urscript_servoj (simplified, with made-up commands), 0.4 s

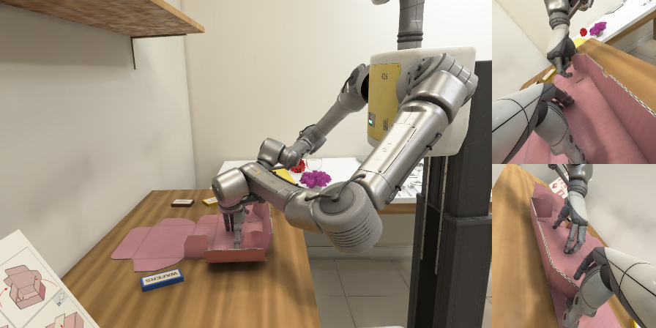R joints 22 48 -55 126 23 -57 32, 507 -125 26, 7 5 -100, 75 66 9, 24, tips 15 21 122, 18 74 123, 7 47 80, -11 43 71. L joints 42 38 -56 105 72 -58 -25, 556 44 15, -2 -4 -100, -8 100 -4, 104, tips 8 13 132, 25 -113 135, 6 -116 134, -11 -114 131. Torso joints 794. Base. Camera 526 1009 489, 0 -97 -25, -100 2 -5
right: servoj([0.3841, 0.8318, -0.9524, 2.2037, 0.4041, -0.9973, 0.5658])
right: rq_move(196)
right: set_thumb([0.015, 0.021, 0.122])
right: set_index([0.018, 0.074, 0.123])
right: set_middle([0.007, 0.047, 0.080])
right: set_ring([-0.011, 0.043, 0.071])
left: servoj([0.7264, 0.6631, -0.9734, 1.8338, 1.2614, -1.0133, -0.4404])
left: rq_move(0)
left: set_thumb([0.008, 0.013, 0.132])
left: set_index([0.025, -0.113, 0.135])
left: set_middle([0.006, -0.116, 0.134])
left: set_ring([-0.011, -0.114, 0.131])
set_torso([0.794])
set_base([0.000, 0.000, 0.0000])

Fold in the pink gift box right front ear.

right: servoj([0.5686, 0.8684, -1.0465, 2.1445, 0.6970, -0.8633, 0.3054])
right: rq_move(236)
right: set_thumb([0.016, 0.034, 0.120])
right: set_index([0.019, 0.064, 0.121])
right: set_middle([0.007, 0.047, 0.074])
right: set_ring([-0.011, 0.044, 0.066])
left: servoj([0.7224, 0.6564, -0.9827, 1.8182, 1.2662, -1.0174, -0.4434])
left: rq_move(18)
left: set_thumb([0.010, -0.001, 0.136])
left: set_middle([0.006, -0.103, 0.137])
set_base([0.000, 0.000, -0.0001])
